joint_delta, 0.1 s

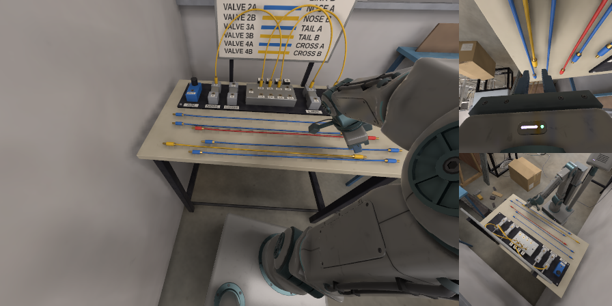R joints 15 -5 11 125 -46 57 -77, 415 -160 66, 12 -63 -77, 99 15 4, 25. Torso joints 251. Base. Camera -4 168 454, 59 14 -79, 24 -97 0

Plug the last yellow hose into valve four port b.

R496511508518465494523500 B500500500
